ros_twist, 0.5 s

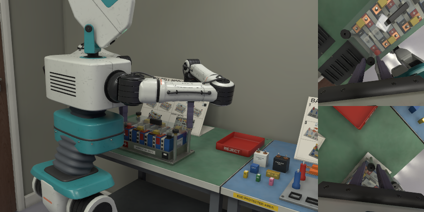R 452 -186 968, 0 0 -100, -77 -64 0, 38. L 298 88 967, 0 0 -100, -43 -90 0, 38. Base. Camera -695 -1044 1399, 72 65 -24, 68 -73 3

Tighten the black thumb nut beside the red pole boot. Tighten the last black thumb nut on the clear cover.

right_twist: {linear: {x: 0.000, y: 0.000, z: 0.000}, angular: {x: 0.01, y: 0.00, z: 2.07}}
right_gripper: {position: 0.038}
left_twist: {linear: {x: 0.000, y: 0.000, z: 0.000}, angular: {x: 0.01, y: 0.01, z: 2.07}}
left_gripper: {position: 0.038}
cmd_vel: {linear: {x: 0.000, y: 0.000}, angular: {z: 0.000}}
